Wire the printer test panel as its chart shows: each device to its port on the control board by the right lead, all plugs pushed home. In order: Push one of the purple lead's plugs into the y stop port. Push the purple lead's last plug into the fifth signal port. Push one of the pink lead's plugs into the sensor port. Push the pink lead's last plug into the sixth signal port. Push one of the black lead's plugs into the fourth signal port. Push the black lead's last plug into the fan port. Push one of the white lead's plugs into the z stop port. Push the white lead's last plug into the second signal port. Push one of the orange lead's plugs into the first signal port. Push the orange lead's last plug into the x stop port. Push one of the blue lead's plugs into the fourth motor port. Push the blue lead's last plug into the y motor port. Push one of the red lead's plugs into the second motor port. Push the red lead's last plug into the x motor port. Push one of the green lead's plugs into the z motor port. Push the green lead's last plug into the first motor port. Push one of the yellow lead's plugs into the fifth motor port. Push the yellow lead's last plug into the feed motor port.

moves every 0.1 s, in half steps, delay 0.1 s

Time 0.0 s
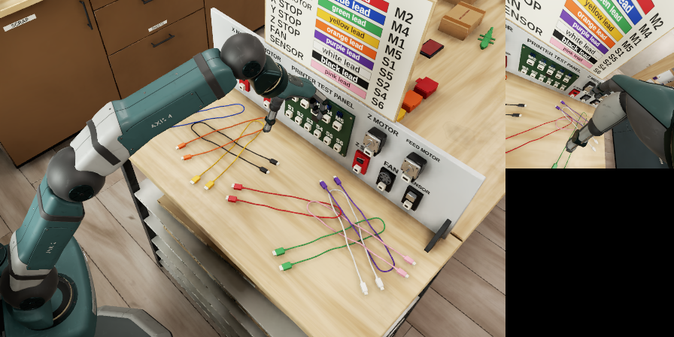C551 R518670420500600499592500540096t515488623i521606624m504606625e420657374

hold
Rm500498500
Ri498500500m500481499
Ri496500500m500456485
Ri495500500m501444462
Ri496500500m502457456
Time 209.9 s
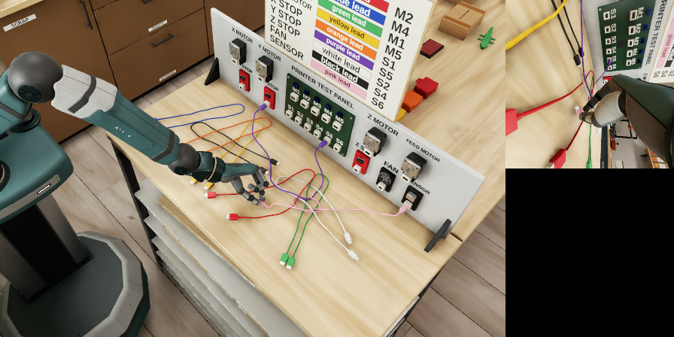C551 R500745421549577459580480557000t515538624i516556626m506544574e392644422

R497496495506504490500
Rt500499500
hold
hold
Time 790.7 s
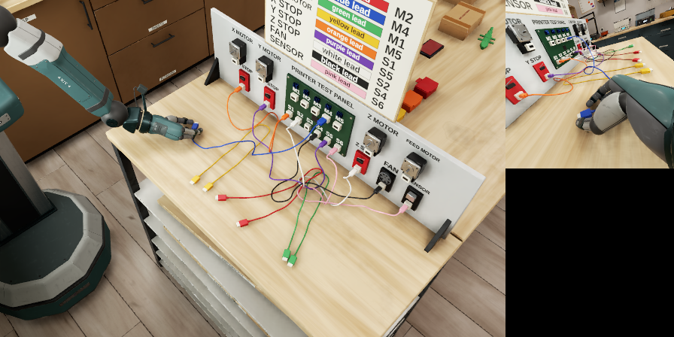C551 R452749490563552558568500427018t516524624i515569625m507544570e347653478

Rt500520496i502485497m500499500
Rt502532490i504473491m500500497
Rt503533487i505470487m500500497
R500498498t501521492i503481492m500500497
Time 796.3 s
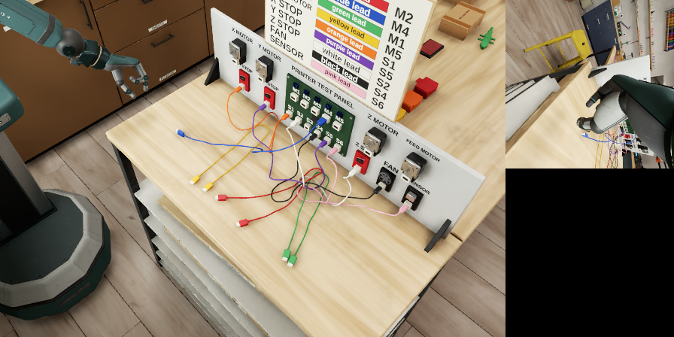C551 R411728507533589468572498570016t515526624i515568625m507543574e311622485

hold
hold
hold
hold
B508500500
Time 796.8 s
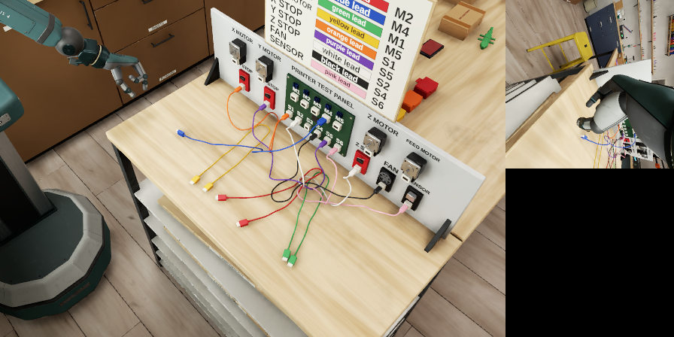C551 R411728508534588467569500572016t515526624i515568625m507543574e311622486

B521500500
B536500500
B548500500
B557500501
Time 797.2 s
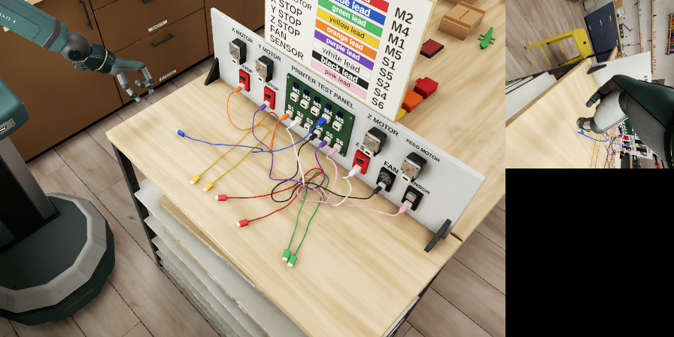C551 R418728500534588467569500572016t515526624i515568625m507543574e317622480

B561500501
B559500501
B554500500
B545500500
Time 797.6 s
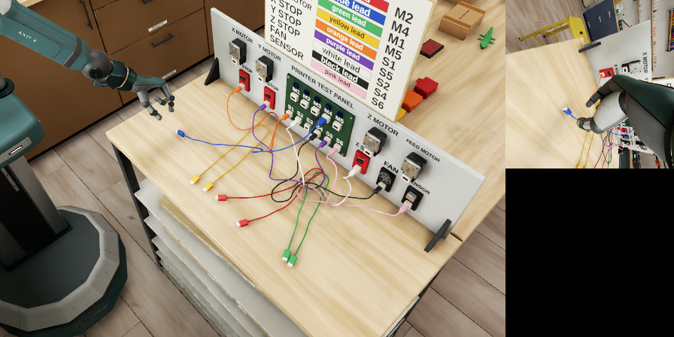C551 R435728483534588468569500572016t515526624i515568625m507543574e333622462

R498500500 B532500500
B517500500
hold
hold
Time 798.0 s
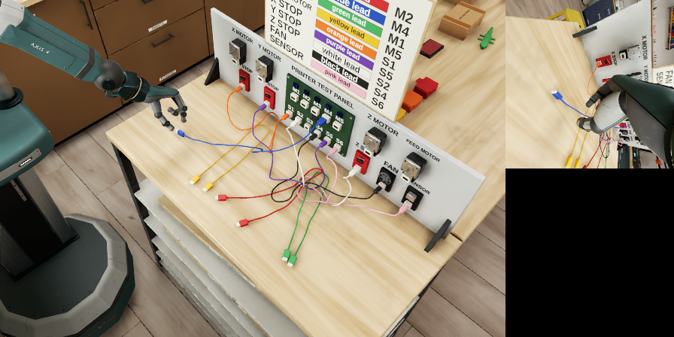C551 R443728474534588468569500572016t515526624i515569625m507543574e343622452

hold
hold
R500510508500498500500
R498520521500496500500
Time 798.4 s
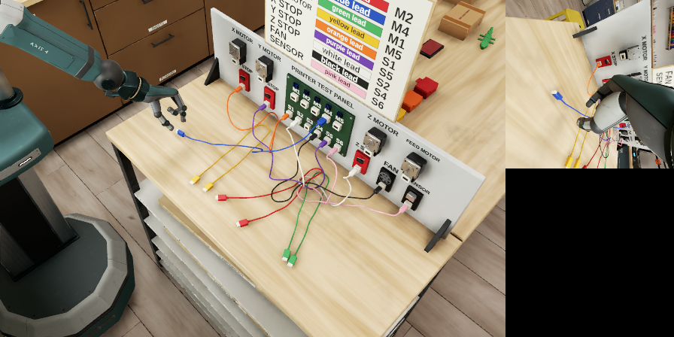C551 R443728474534588468569499572016t515526624i515568625m507543574e343622452

R497530531500494500500
R496536538500492500500
R497532533500494500500
R497524525500496502500
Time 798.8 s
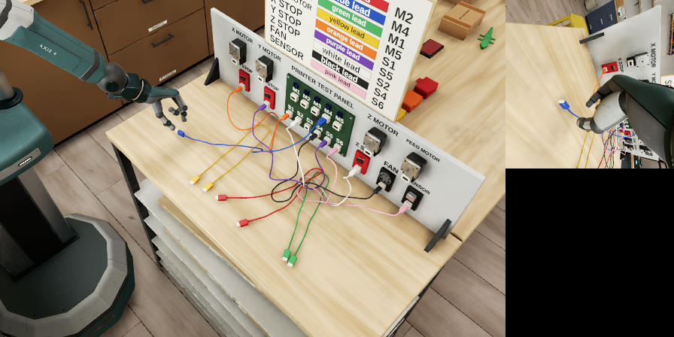C551 R442735481536588469566500575016t515526624i515569625m507543574e347624455

R499512515
R499504506500498500500
R498500502
hold
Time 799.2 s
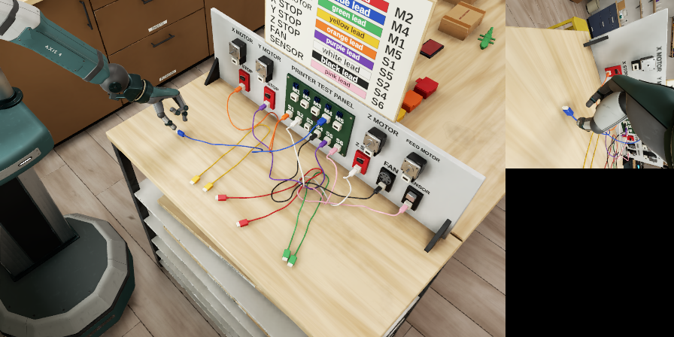C551 R442737484536588470565500576016t515526624i515569625m507543574e349625457

R498502498t500506500i500495500
R497512497498498498500t500502500i500496500
R496524493497496495500t500505499i500495499m500500498
R496528491496496493500t500504500i500495500m499500500
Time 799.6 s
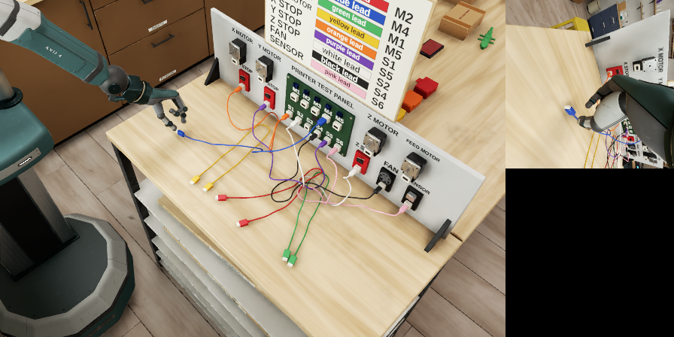C551 R442738483536588469564500577011t515529624i515565625m507543574e350626457

R494526491497496495500
Rm500500501
R497504497t500503500i501496500
R500500498t499500500i500499500
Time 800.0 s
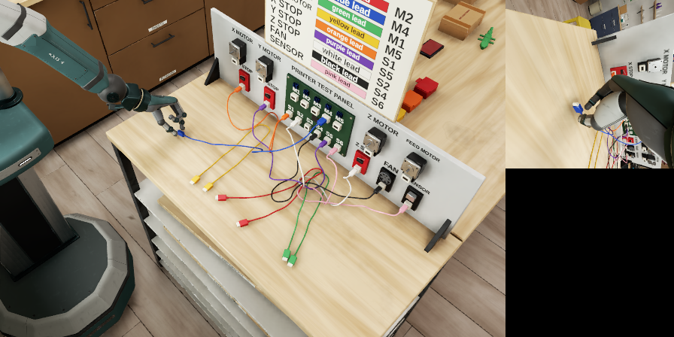C551 R441743482540586468562500578005t515532624i515561625m506543574e352627457

Rt500504499i501495499m500500499
Rt500503500i500498500m499500500
Rt500503499i500497499m500500499
Rt501506498i501494498m500500498
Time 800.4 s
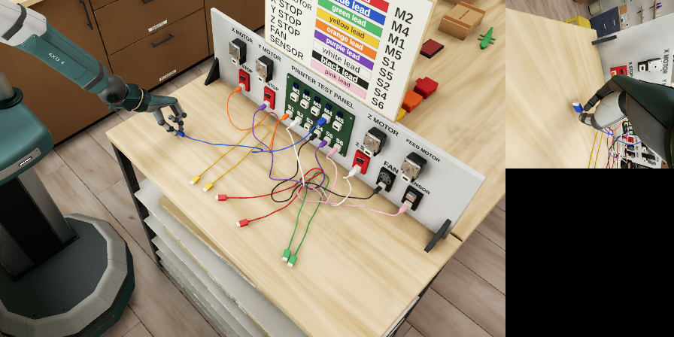C551 R441743482540586468562500578000t515536624i516557625m506543574e352627457

R500506500t499500500i500499500m500500501
R500512500t500503500i500497500m500500499
R500512500t500505499i500495499m500500497
R498512498t501508498i501494498m500500497
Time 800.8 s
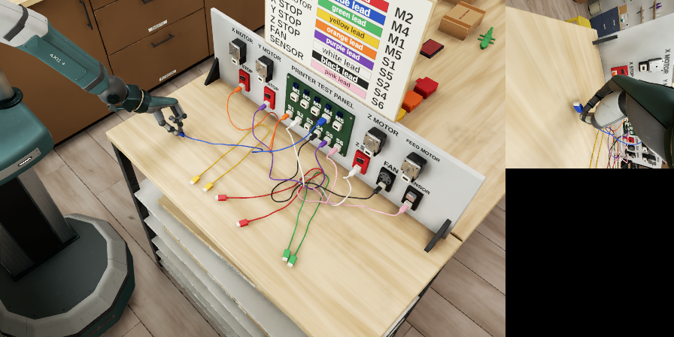C551 R441744482540586468562499578000t515538623i516554624m506543574e353628457

Rt500497501i499506501m500500502
R498512498i499507502m500500502
R500512500498498502500i499508502m500500502
R503512503m500500501
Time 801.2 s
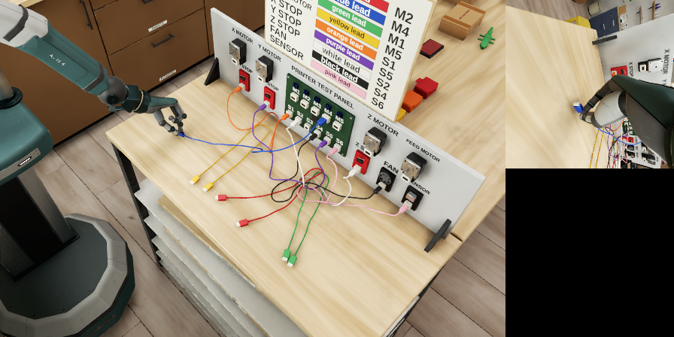C551 R441744482541586469562499578000t515538624i517554624m506543573e353628457

R506512507i499508502
R506512509i499510503
R506514509i498511503
R508512507
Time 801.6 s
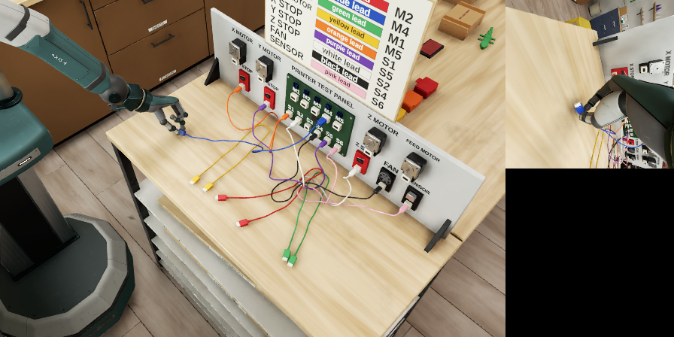C551 R442745483541586469561500579001t515537624i516561626m506544574e354628458

R505506505500498500500
R504502507i501496499
R506504507i501495499
R506504507500498500500i501495499
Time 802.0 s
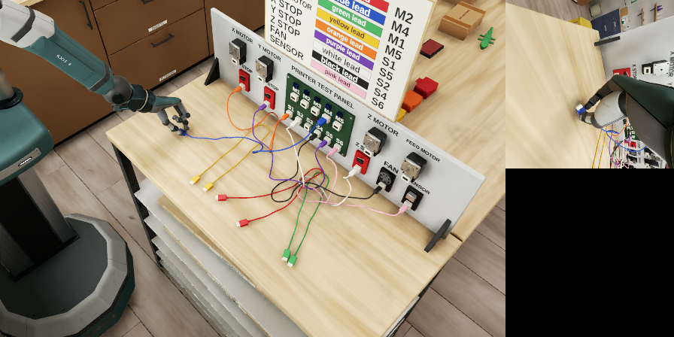C551 R443746485541586469561500579001t515536624i515561626m506544574e355630459

R506504509
R506504509
hold
hold
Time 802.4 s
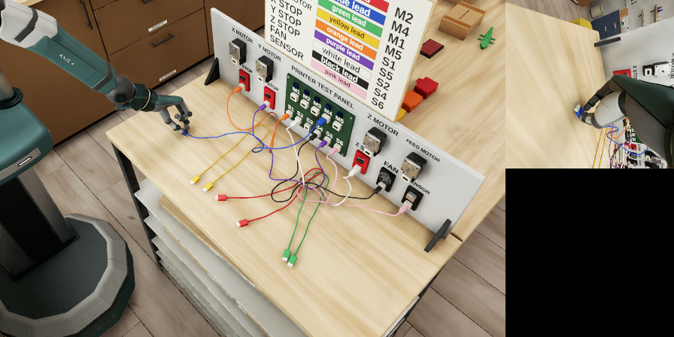C551 R445747486541586469560500580000t514536624i516558626m506544574e356631460

R498506498
R497508495t501496501i499503500
R494510493
R497510495t502494501
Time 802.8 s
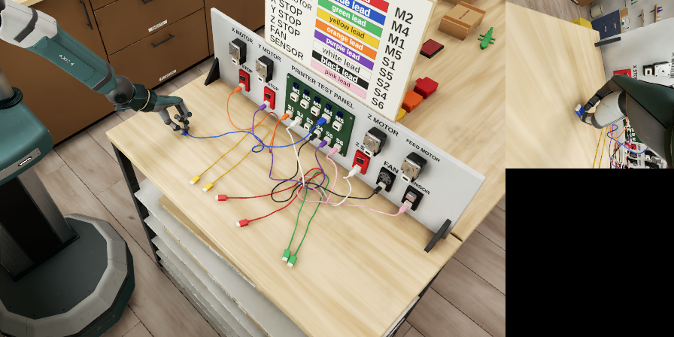C551 R444747486541586469560500580000t514537624i516559626m506544574e356631460

R497512497t503494501
R500512500t504495501
R500510500t503499500
Rt502500500
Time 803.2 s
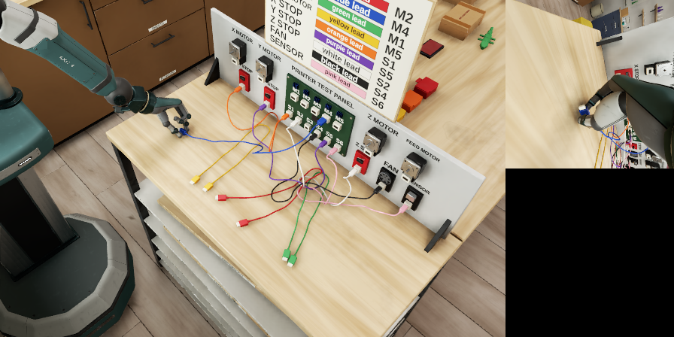C551 R444748485541586469560500580007t515530625i516560625m506544574e357631460

Rt502501499
R500508500t501506500i500496500
R500506500
Ri501495500
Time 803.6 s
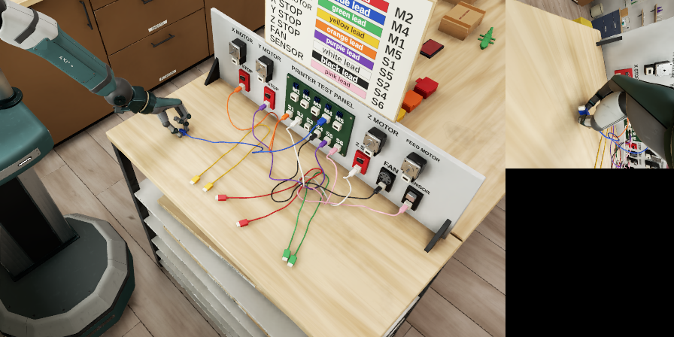C551 R444748485542585469560499580004t515532625i516559626m506544574e357631460

Rt501506500i501494500
R500506498i501493500
Rt501505498i501495498
Rt501509497i502492496m500500498
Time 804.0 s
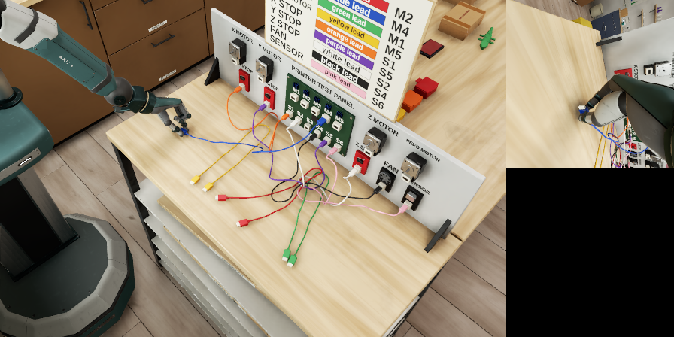C551 R444748485542585469560499580000t515536625i516557627m506544574e357631460

Rt501512496i502489495m500500497
Rt501511496m500500497
Ri502488496m500500497
Rt500505498i501494498m500500499
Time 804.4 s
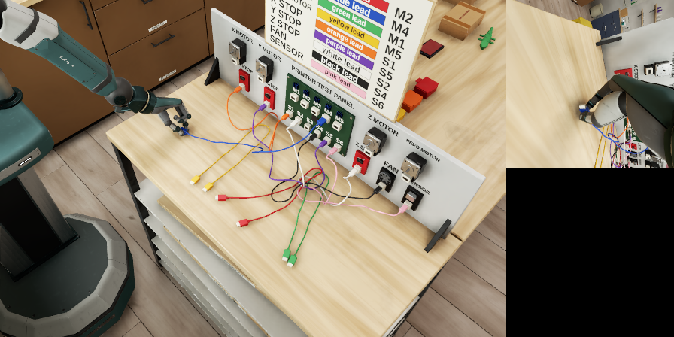C551 R444748485542585469560499580000t515537624i516557626m506544571e357631460

Rt500499500i501500500m500500501
Rt500498500i500502500m500500502
Rt500496500i499504500
Rt500495500i499506500m500500501
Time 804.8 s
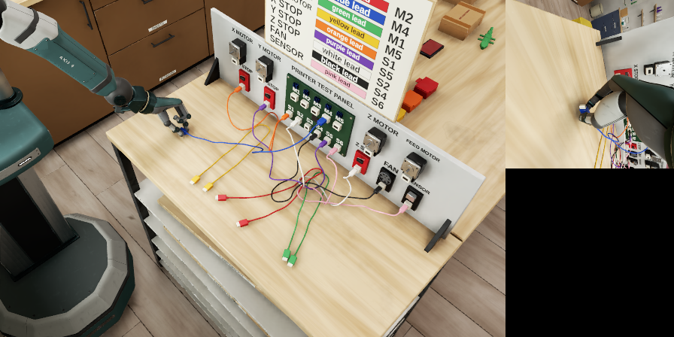C551 R444748485542585469560499580001t515535624i516558626m506544572e357631460

Rt500495500i499506500m500500501
Ri499507500m500500502
Rt501498500
R500498500i499506500
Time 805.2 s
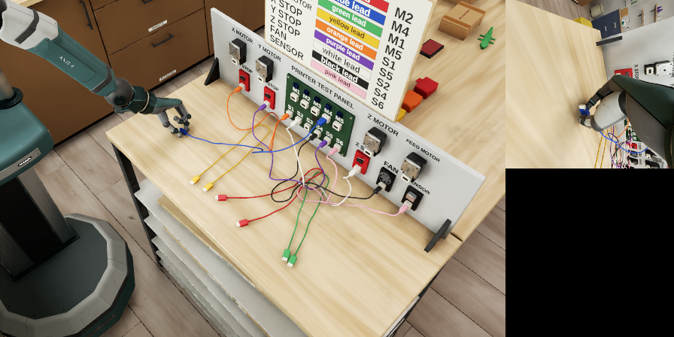C551 R444748485542586469560500580007t514531624i515561625m506544574e357631460

R500484500500500502500i499505501
R502476502t500504500i500498500
R505478505
R508488507t500505500i501495500
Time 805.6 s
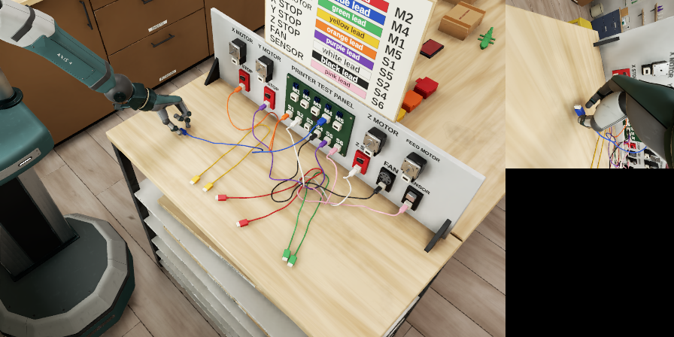C551 R444745485541586469561500580008t515532624i515565625m506544574e355630459

Rt500503500i500496500
Ri500496500
Rt500499500i500499500
Rt501504499i501496499m500500499
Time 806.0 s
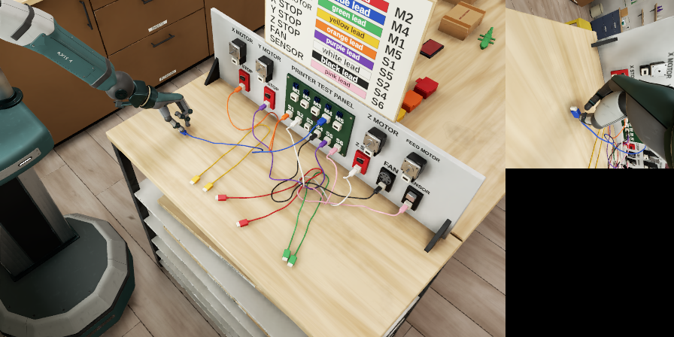C551 R445744486541586469560500580002t515535624i516560625m506544574e355629459

Rt500501500i500498500m500499500
Rt500503499i500497499
R500502500t500505498i500495498m500500498
R500508500t500498500i500502500m500501500
R500512500t500501500i500499500
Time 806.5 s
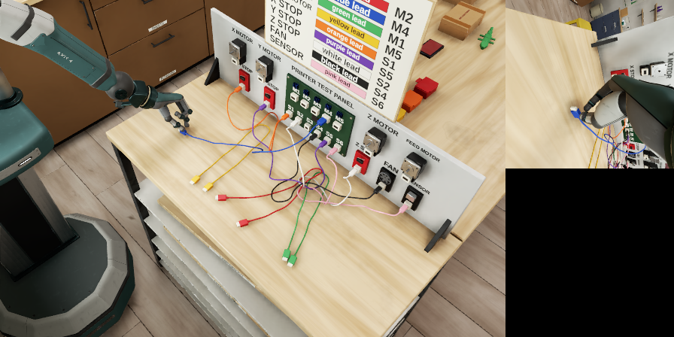C551 R445744486541586469560500580000t515538624i516557625m506543574e355629459

R498512500t500503499i500497499m500500498
R498510500t501507499i501492498m500500497
Rt502506499
R502508500t503505499m500500497
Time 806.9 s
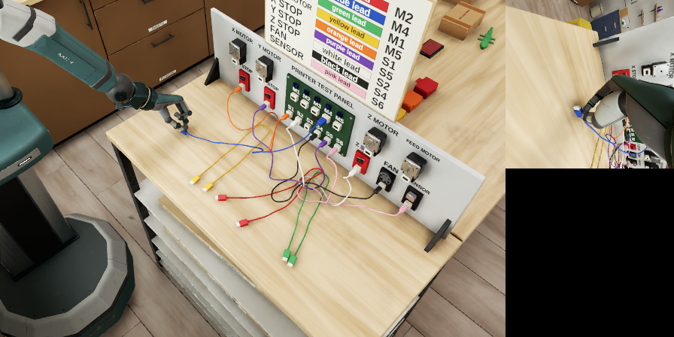C551 R445745486541586469560500580000t513541622i517553624m506544572e356630459

R499508496m500500497
R497508495t503503499i501497499m500500497
R494508493t502501500i500498499m500500497
R494508491m500500497
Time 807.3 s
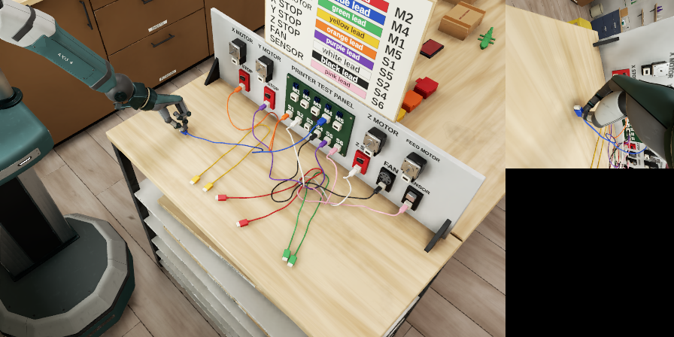C551 R444745486541586469560500580000t513542622i517554624m507544568e356630459

R494508489500502502500t502500500i500498499m500500497
R494508491t502502500i500497500
R492510492t502503499i500497499
R492512492t502502500i500498500
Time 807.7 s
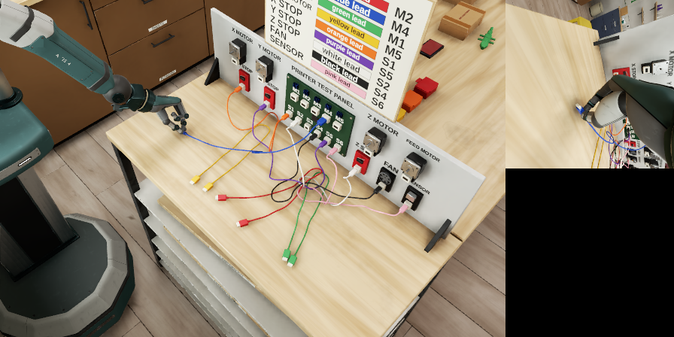C551 R443746484541586469561500579000t513541623i517554624m507544565e355629459

R494514491
R492516490498502502500
R491516488t502500500i501498499m500500501
R491516488t501499500i500498499m500500502
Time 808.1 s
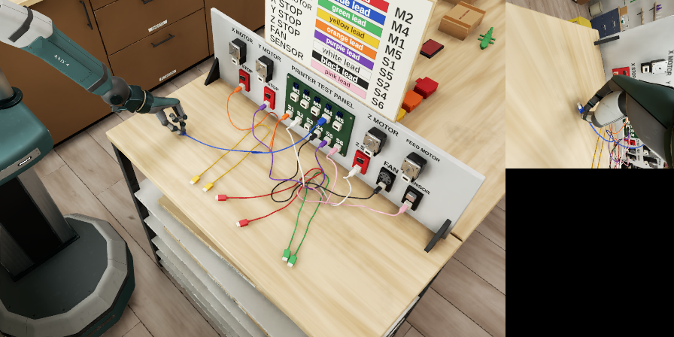C551 R442746483541586469562499579000t514541623i516556625m507544565e355629458

Rt501498500i500497499m500500503
R498516492t500498501i500496499m500500503
R501518496t500496501i500496499m500500505
R502518500t500493501i500500499
